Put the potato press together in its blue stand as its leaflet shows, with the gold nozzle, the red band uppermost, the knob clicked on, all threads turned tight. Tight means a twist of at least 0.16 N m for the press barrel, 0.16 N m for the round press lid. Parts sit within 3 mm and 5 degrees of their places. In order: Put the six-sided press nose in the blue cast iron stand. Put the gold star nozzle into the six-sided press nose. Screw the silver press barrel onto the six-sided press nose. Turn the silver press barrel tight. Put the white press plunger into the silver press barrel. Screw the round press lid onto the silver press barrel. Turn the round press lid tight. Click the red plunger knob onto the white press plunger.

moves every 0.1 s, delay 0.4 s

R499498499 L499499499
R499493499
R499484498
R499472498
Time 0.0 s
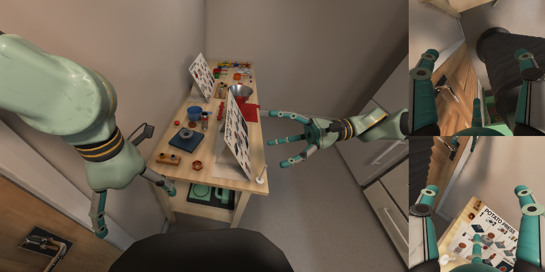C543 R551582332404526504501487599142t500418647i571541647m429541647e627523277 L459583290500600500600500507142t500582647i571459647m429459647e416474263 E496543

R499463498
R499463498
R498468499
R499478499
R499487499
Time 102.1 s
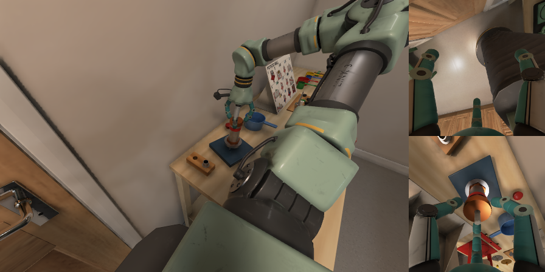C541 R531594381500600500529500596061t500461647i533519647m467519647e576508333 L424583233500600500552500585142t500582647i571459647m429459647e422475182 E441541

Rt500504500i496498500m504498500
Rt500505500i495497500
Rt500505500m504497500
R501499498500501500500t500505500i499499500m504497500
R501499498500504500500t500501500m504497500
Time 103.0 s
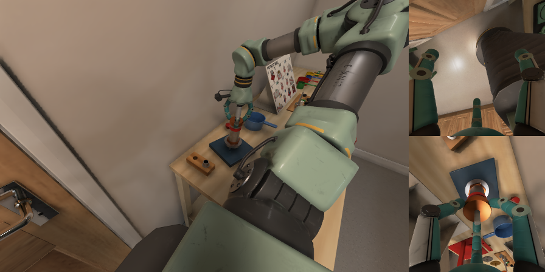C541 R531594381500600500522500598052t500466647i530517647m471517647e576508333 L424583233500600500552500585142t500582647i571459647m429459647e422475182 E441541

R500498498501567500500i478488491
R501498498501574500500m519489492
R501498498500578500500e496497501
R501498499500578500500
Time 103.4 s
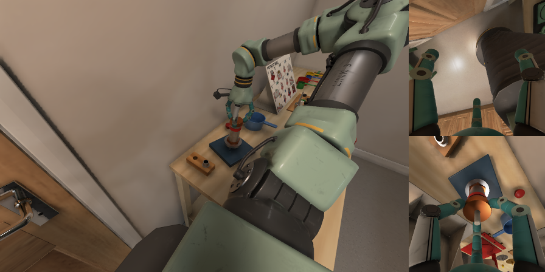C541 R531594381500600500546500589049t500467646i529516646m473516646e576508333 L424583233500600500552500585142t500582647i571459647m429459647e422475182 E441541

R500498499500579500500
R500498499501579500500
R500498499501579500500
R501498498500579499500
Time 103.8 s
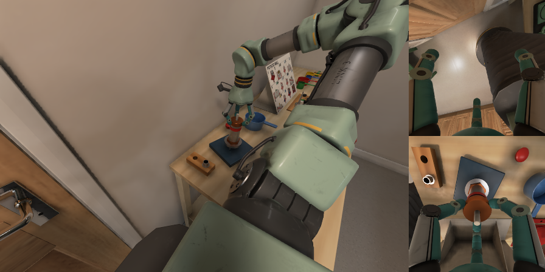C541 R532594381500600500596500527049t500468646i529517646m473516646e575506333 L424583233500600500552500585142t500582647i571459647m429459647e422475182 E441541

R501498498500578500500
R501498498500578500500
R501498499500578500500
R501498498500579500500
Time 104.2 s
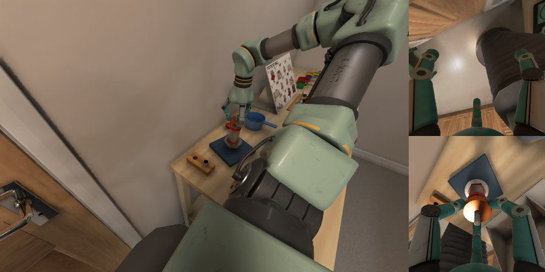C541 R531594381500600500582500443049t500468646i529517646m473516646e573504332 L424583233500600500552500585142t500582647i571459647m429459647e422475182 E441541

R501498499500579499500
R500498498500579499500
R500498498500579500500e484489501
R500498498500579500500i479486491
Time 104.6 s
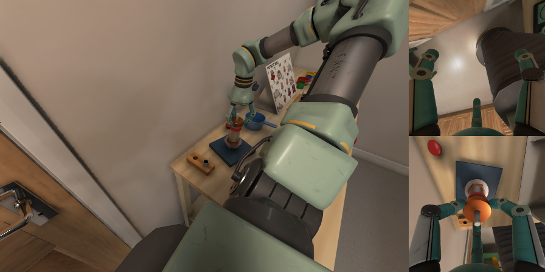C541 R532594381500600500510500400049t500468646i528517646m473516646e570501332 L424583233500600500552500585142t500582647i571459647m429459647e422475182 E441541

R500498498500579500500
R501498498500578500500
R500498498500578500500
R500498498500578500500
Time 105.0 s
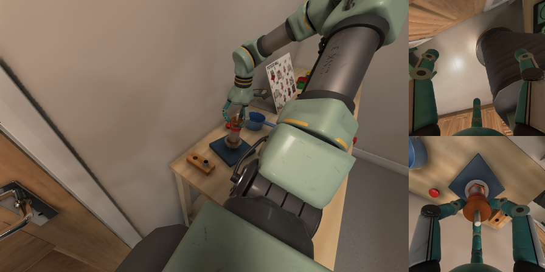C541 R532594381500600500429500429048t500468646i528517646m473516646e565497332 L424583233500600500552500585142t500582647i571459647m429459647e422475182 E441541

R500498499500577500500
R500498499500567500500e475489502
R500498499500553500500
R500498499500532500500
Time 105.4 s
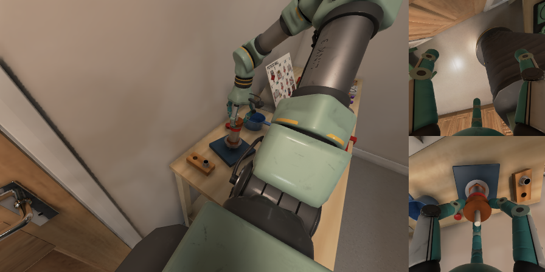C541 R532594381500600500400500509048t500468646i529516646m473516646e559492331 L424583233500600500552500585142t500582647i571459647m429459647e422475182 E441541

R501498498500516500500
hold
hold
hold
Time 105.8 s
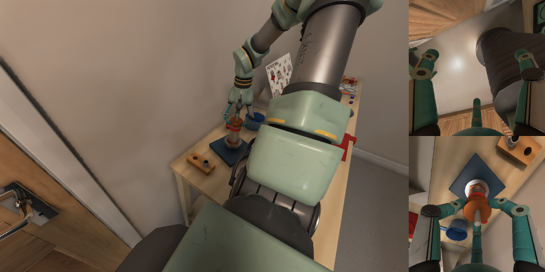C541 R532594381500600500432500573048t500468646i529516646m473516646e550488331 L425583233500600500552500585142t500582647i571459647m429459647e422475182 E441541

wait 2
Rt500508498i489493497m510494497
Rt500501500i499500500m501500500
R500498499500497500500t500499500i501501500m499501500
R500498499500493500500t500497500i502501500m498501500
R500499499500482500500t500496500i503501500m497501500
R501498498500469500500m498501500
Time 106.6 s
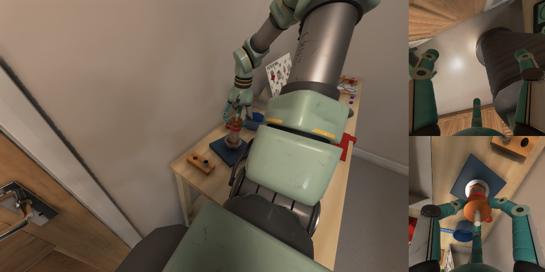C541 R532594381500600500438500578049t500467646i529517647m473516646e549487331 L425583233500600500552500585142t500582647i571459647m429459647e422475182 E441541

R501498498500451500500
R501498498500438500500m499501500
R500499499500429500500m499501500
R500499499500426500500t500499500
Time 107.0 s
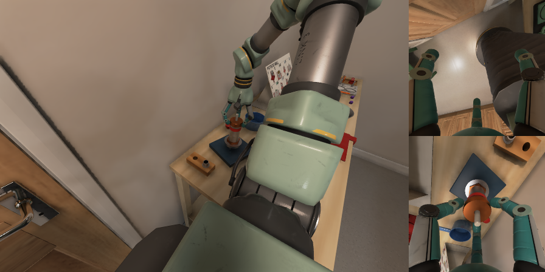C541 R532594381500600500430500571056t500464647i532518647m469517646e550488332 L425583233500600500552500585142t500582647i571459647m429459647e422475182 E441541

R500499499500424500500m499501500
R500498499500424500500
R500498499500424500500
R501498498500424500500m499500500
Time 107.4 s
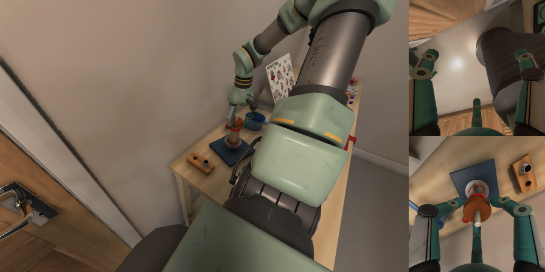C541 R532594381500600500401500512059t500463647i533519647m468518646e556491331 L425583233500600500552500585142t500582647i571459647m429459647e422475182 E441541

R501498498500424500500
R501498498500424500500
R500499499500424500500
R500499499500424500500
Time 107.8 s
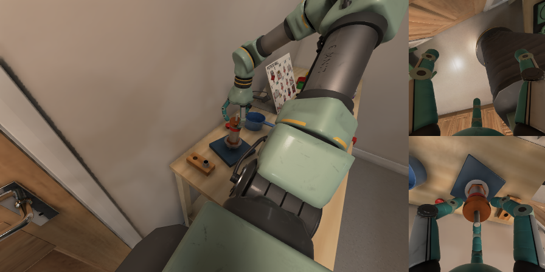C541 R531594381500600500426500433060t500462647i533519647m467519646e564496332 L424583233500600500552500585142t500582647i571459647m429459647e422475182 E441541

R500499499500424500500
R500498499500424500500
R500498499500423500500
R501498498500423500500
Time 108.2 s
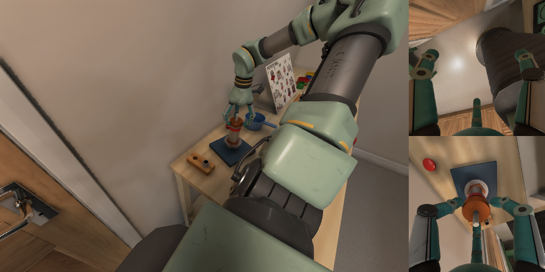C541 R532594381500600500501500400060t500462647i533519647m467519646e569500332 L424583233500600500552500585142t500582647i571459647m429459647e421475182 E441541

R501498498500423500500
R501498498500424500500
R500499499500424500500
R500499499500424500500
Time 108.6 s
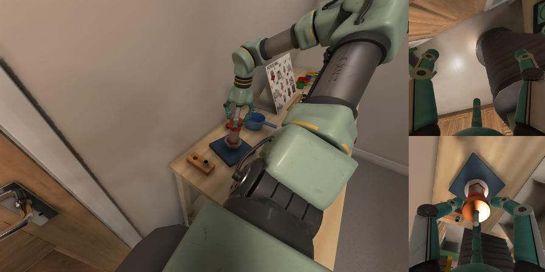C541 R531594381500600500576500435060t500462647i533519647m467519646e572503333 L424583233500600500552500585142t500582647i571459647m429459647e421475182 E441541

R500499499500424500500
R500498499500424500500
R501498498500424500500
R501498498500426500500
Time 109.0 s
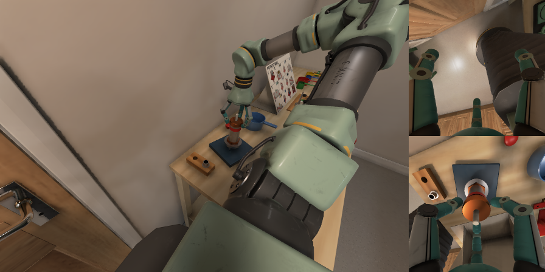C541 R532594381500600500599500515060t500462647i533519647m467519646e574506333 L424583233500600500552500585142t500582647i571459647m429459647e421475182 E441541

R501498498500435500500
R500499499500449500500
R500499499500468500500
hold
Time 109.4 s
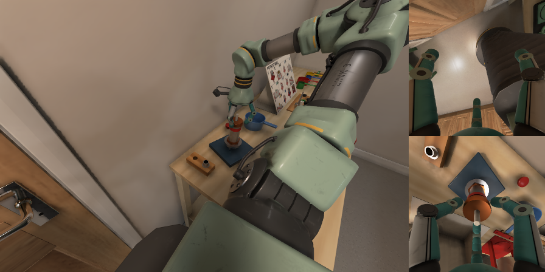C541 R532594381500600500554500584060t500462647i533519647m467519646e576508333 L424583233500600500552500585142t500582647i571459647m429459647e421475182 E441541

hold
hold
hold
Rt500504500i496498500m503498500
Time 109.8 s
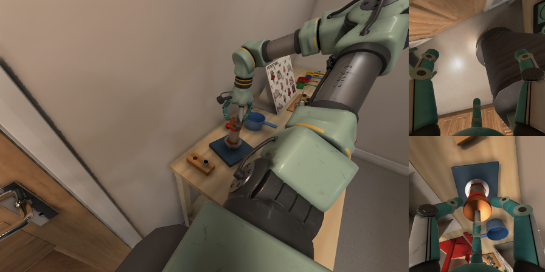C541 R531594381500600500502500600060t500462647i533519647m467519646e577509333 L424583233500600500552500585142t500582647i571459647m429459647e421475182 E441541

Rt500505500i495498500m504498500
Rt500505500i495498500m504498500
R500498498500501500500t500505500i500500499m504498500
R501498498500504500500t500500499m504498500
R501498498500509500500t500501500i498499499m501500500
R501498499500522500500t500507498i489493497m507495498
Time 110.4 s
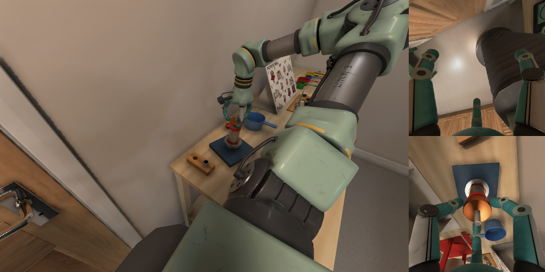C541 R532594381500600500500500600055t500465647i531518647m469518646e577509333 L424583233500600500552500585142t500582647i571459647m429459647e421475182 E441541

R500499499500537500500t500514496i481489494m514491494
R500499499500554500500t500518494i476487491m520487491
R500498498500565500500i478488491m519488492e498499501
R501498498501571500500
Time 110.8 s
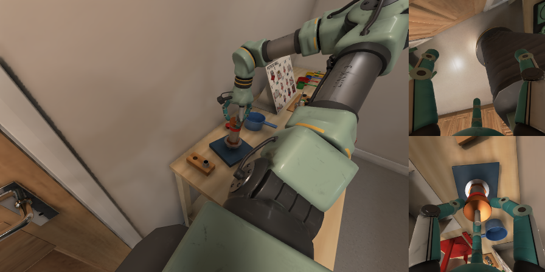C541 R532594381500600500503500600053t500466646i531518646m472517647e577509333 L424583233500600500552500585142t500582647i571459647m429459647e422475182 E441541

R501498498501574500500m519489492
R501498499501575500500i479487491
R501498499500576500500
R500499499500576500500
